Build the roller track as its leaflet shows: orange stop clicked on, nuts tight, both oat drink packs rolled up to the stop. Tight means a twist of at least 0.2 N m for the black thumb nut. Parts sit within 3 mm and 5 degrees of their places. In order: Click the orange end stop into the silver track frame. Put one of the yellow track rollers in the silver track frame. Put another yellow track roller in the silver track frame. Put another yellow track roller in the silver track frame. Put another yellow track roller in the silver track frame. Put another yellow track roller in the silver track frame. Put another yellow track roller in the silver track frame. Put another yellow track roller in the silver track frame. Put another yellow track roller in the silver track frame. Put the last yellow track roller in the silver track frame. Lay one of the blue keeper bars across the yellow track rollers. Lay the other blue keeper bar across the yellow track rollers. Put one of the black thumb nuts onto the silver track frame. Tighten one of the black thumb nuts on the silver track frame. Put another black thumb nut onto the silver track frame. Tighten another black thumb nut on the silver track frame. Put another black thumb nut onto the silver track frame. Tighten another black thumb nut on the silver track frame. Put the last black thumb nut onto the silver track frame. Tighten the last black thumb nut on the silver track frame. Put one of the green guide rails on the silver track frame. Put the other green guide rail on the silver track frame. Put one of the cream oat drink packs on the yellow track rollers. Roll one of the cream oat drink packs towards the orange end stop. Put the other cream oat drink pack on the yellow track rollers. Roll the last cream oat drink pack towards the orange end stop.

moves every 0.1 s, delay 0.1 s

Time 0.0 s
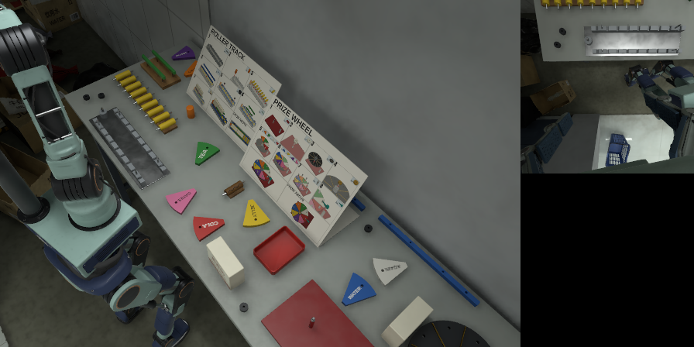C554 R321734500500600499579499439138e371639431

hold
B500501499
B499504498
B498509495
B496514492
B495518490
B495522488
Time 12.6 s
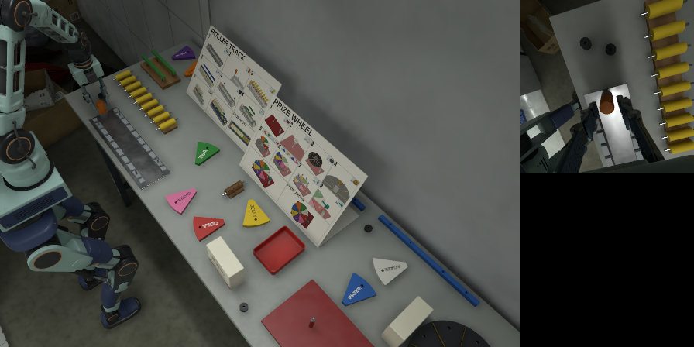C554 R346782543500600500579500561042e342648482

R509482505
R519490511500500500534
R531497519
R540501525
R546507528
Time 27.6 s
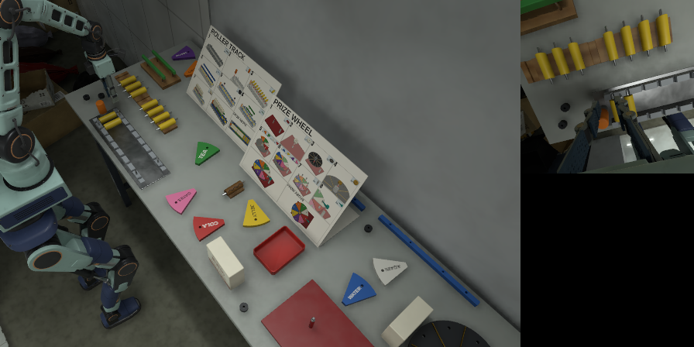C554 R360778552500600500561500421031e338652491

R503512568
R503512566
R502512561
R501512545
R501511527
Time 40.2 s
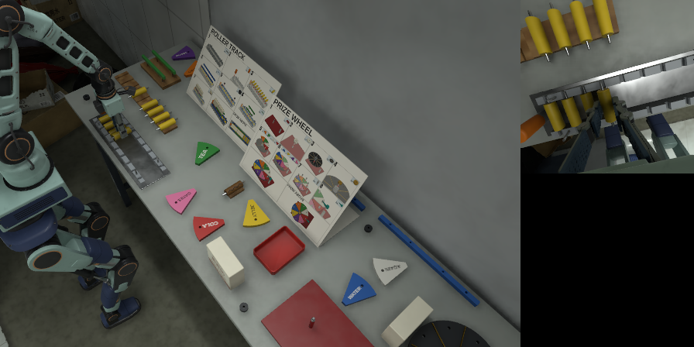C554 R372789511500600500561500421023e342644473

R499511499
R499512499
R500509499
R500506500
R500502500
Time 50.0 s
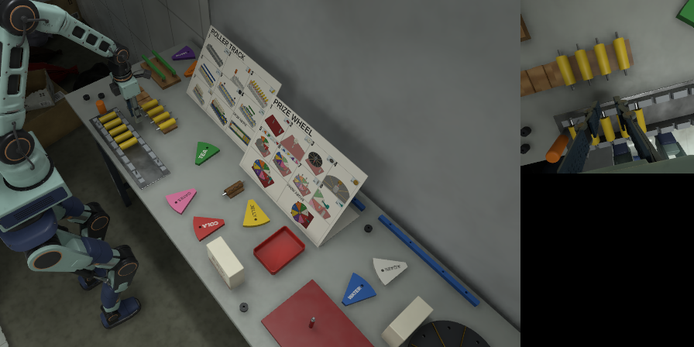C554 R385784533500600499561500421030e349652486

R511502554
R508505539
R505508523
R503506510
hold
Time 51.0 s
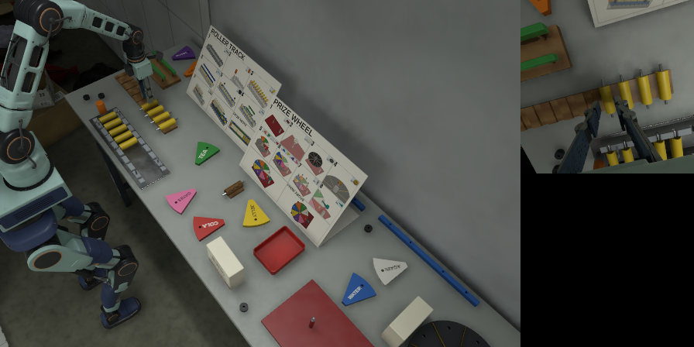C554 R390790555500600500561500421030e354663498

R500519500
R499512500
hold
hold
R500500500500500500486
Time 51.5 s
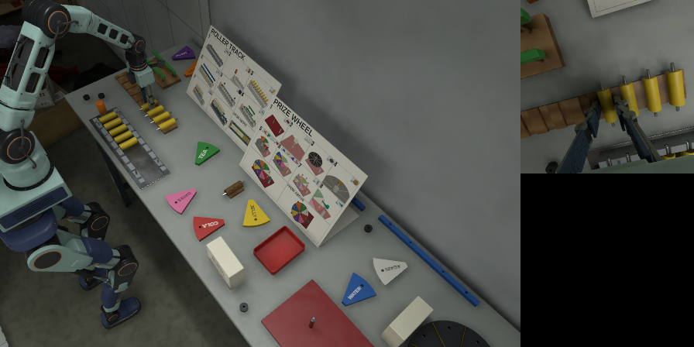C554 R390797555500600500561500421030e355665500

R500500500
hold
hold
hold
hold
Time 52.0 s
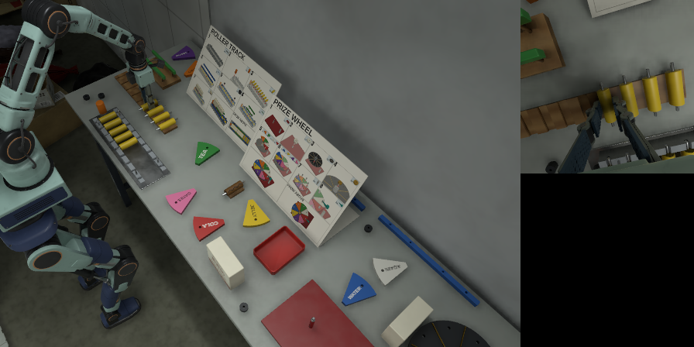C554 R390797555500600500561500421024e355665500

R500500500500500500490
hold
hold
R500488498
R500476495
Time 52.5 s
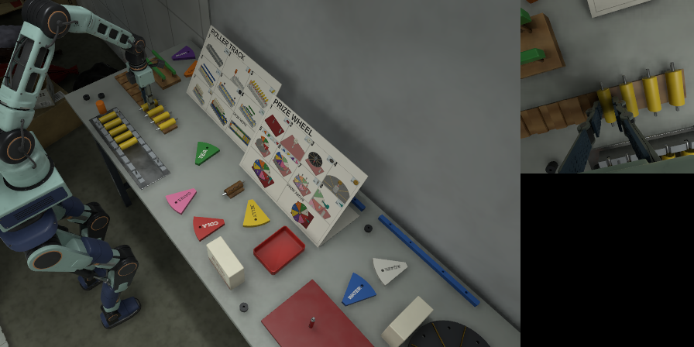C554 R389796554500600500561500421023e355664499

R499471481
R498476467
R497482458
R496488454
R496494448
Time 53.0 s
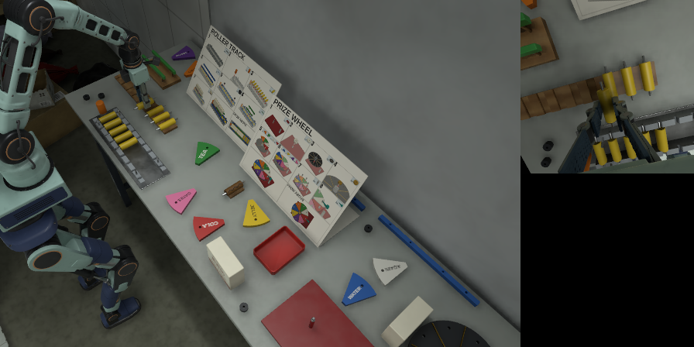C554 R388784540500600501561501421024e350652485

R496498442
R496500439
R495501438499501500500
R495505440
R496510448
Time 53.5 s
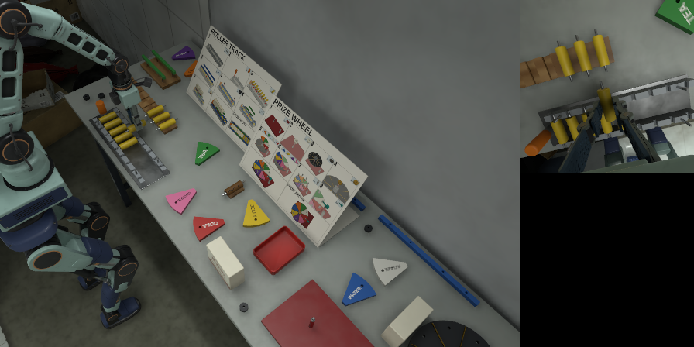C554 R386783508501600501561501421024e345643468

R498514464
R499515479
R499509491
R500503498
hold
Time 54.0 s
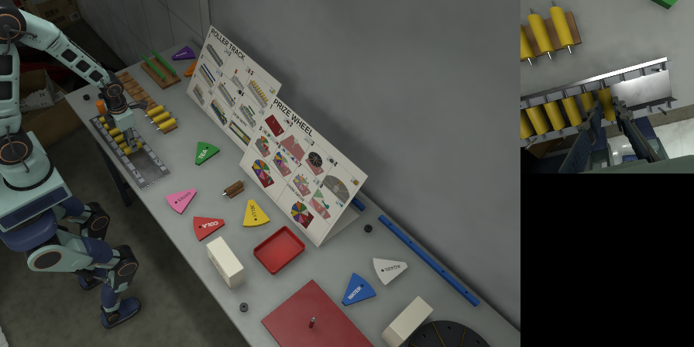C554 R384789493500600500561500420023e347643466

hold
R500503500500499500500
R500506499
R500508499
R500507500
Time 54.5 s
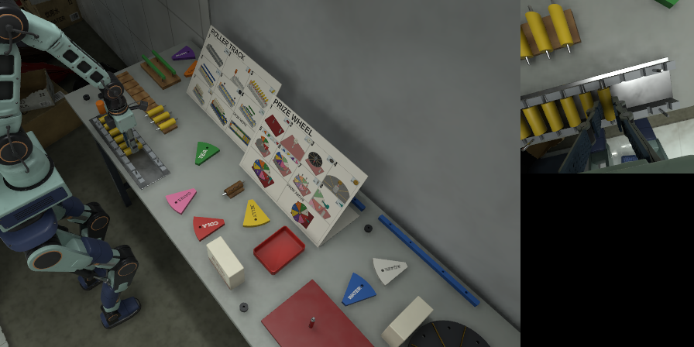C554 R385791493500600500561500421023e349644467

hold
hold
hold
R500500500500500500510
R500500500500500500507
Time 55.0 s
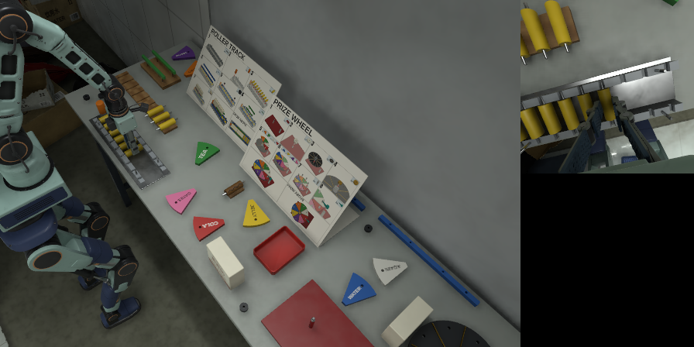C554 R385792493500600500561500421024e349645468

hold
hold
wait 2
R500490501
R501481506
R504482519
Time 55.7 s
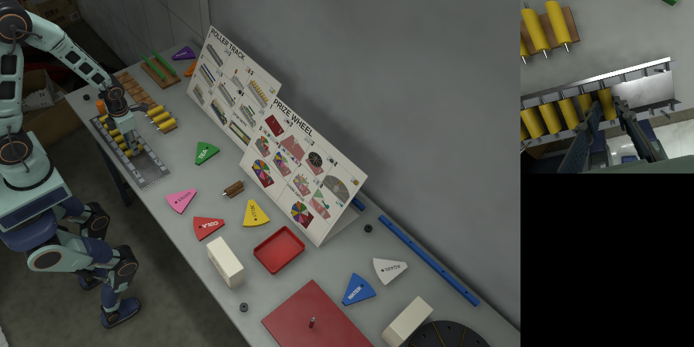C554 R385789494500600500561500421030e346643466

R508489535
R511494550
R513496559
R514498565
R514500565
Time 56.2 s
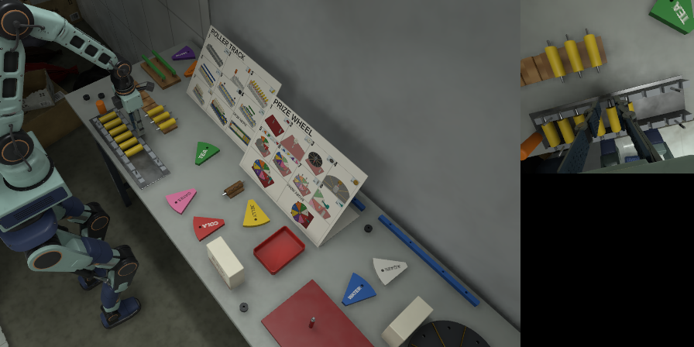C554 R390784518500600499561499421030e350649478

R513501560
R512502554
R508505537
R505507523
R503505510
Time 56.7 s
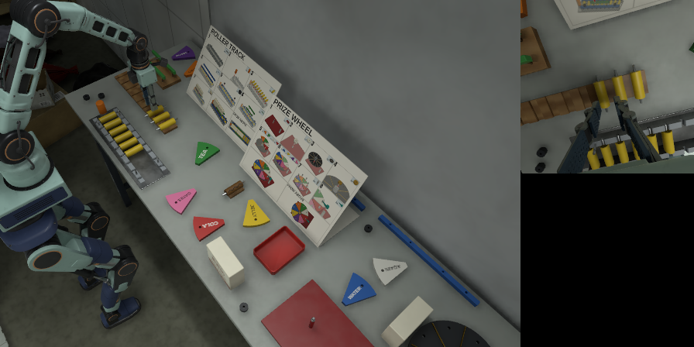C554 R396786545500600499561499421030e355659492

R501502503
hold
hold
R500510499
R500519499
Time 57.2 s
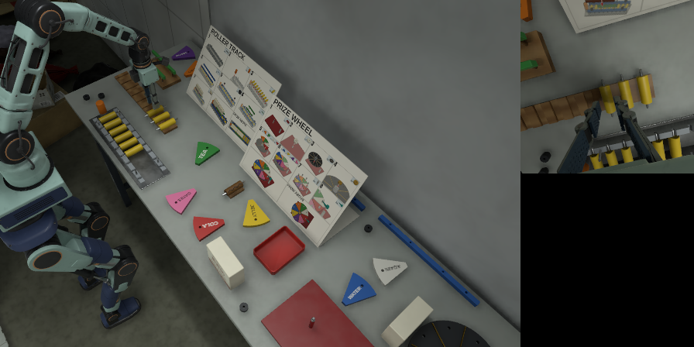C554 R397787546500600500561500421030e356660493

R500523499
R500520500
R500512499
hold
R500500500
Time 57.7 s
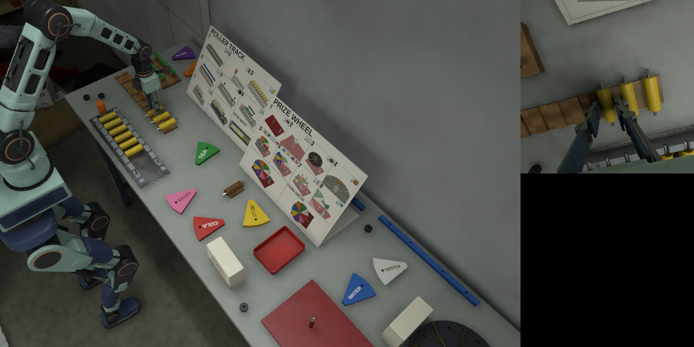C554 R396797546500600500561500421030e358663496

R500500500500500500486
hold
hold
hold
hold
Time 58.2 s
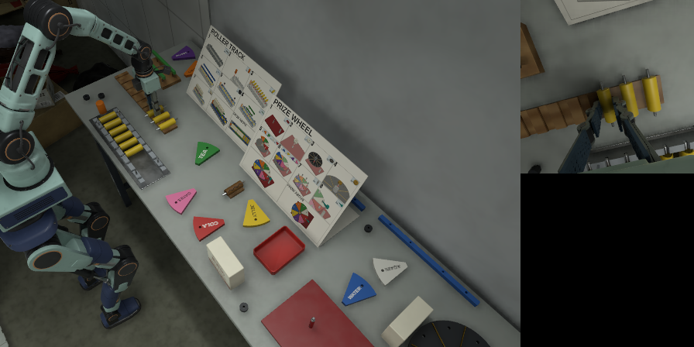C554 R396797546500600500561500421024e358663496

hold
R500500500500500500490
hold
hold
hold
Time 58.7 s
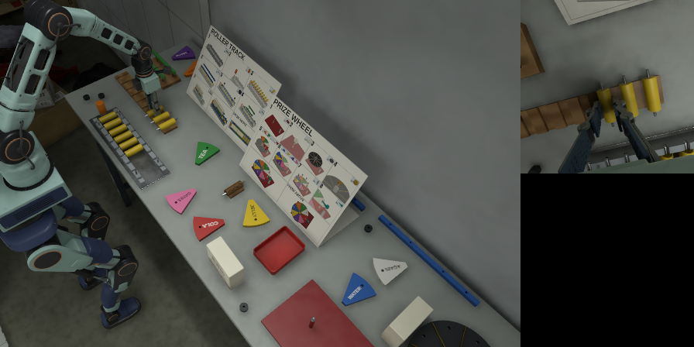C554 R396797546500600500561500421023e358663496

hold
R500488499
R499476495
R498473482
R497476467
R497482458
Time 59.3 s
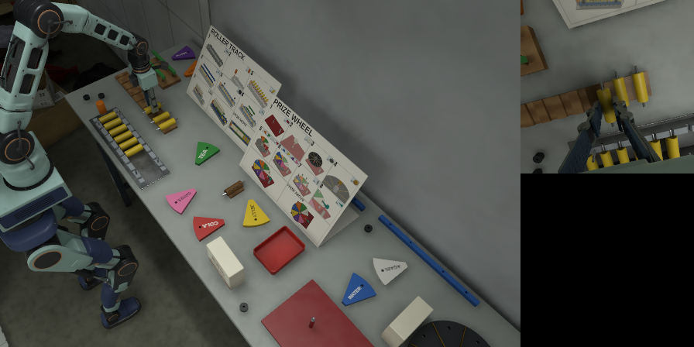C554 R396786538501600500561500421023e354655488

R497487454500501501500
R496494449
R495498441
R495500438499500500500
R495501439
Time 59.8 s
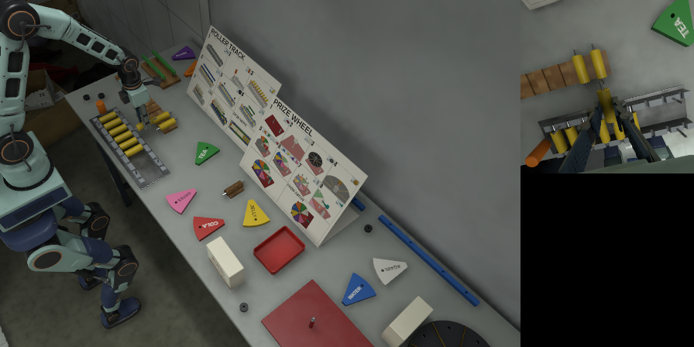C554 R393783509500600501561501421023e349645471

R496506442
R496510447
R497513464
R498515479
R499510492
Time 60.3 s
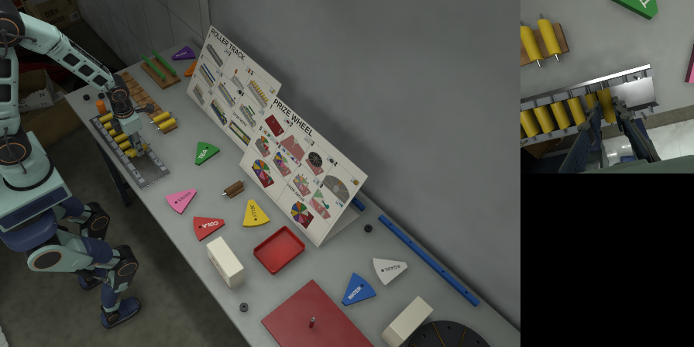C554 R391788486500600501561501421023e349643463

hold
hold
hold
hold
hold
R501505499
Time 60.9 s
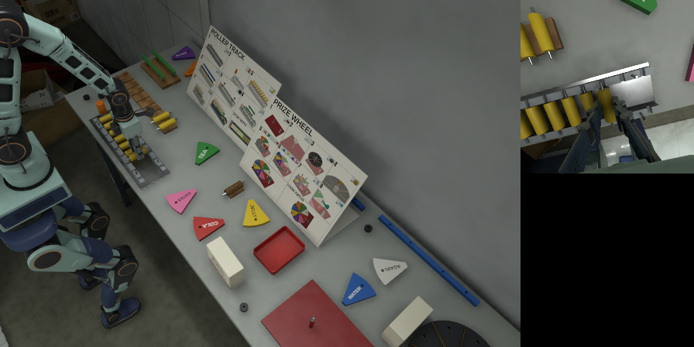C554 R391789485500600500561500421023e350644463

R501511499
R500512499
R500509500
R500505500
hold
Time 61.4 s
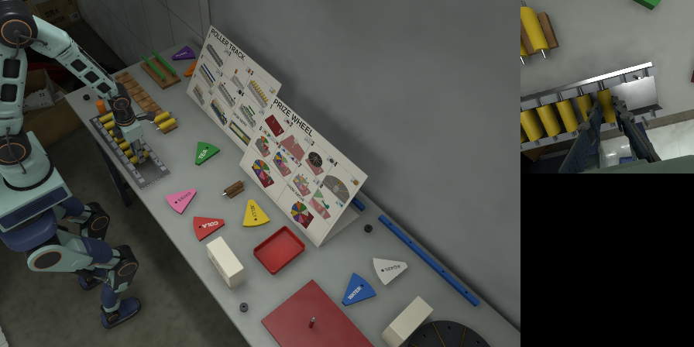C554 R391794485500600500561500421023e354646465

hold
hold
R500500500500500500510
R500500500500500500507
hold
hold
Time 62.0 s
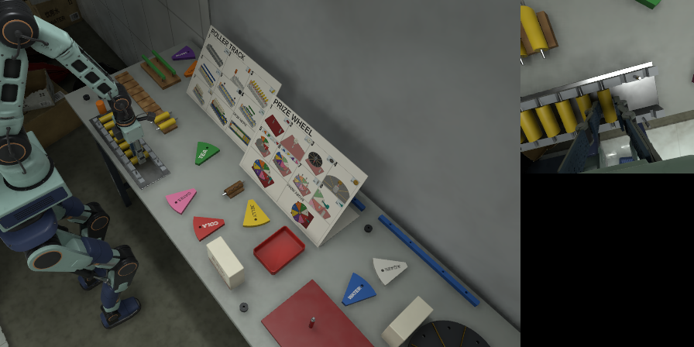C554 R391794485500600500561500421030e354646465

hold
hold
R500488502
R501477506
R504478518
R508486534
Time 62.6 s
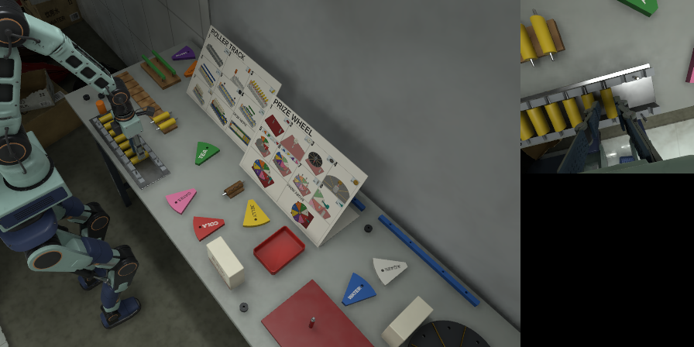C554 R392787489500600500561500421030e349643463

R512492549
R514495558
R514498563
R514500563
R513501560501499500500
